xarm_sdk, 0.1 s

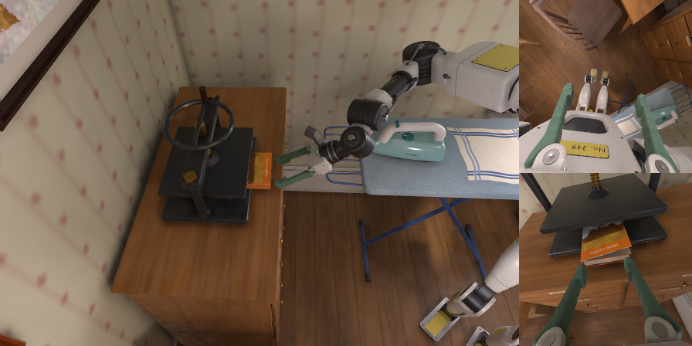R 498 -755 49, 59 -59 -56, -71 -71 0, 75. L 350 -60 379, 0 0 -100, 0 -100 0, 124. Camera 932 -285 877, -37 -49 -79, -76 65 -5
right.set_servo_cartesian([497.6, -755.4, 48.5, 179.7, -56.0, -44.6])
right.set_gripper_position(516)
left.set_servo_cartesian([349.6, -60.1, 378.9, 180.0, 0.0, 0.0])
left.set_gripper_position(850)

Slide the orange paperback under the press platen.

right.set_servo_cartesian([497.1, -756.3, 49.6, 180.0, -59.9, -45.3])
left.set_servo_cartesian([349.8, -60.2, 379.0, 180.0, 0.0, 0.0])
